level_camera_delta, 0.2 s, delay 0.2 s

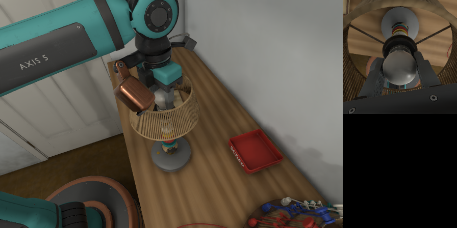R -49 338 340, 0 100 0, 68 0 -73, 45. Camera 1441, -6 76 65, 100 7 0

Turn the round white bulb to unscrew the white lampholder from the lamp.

R500500500500389499495
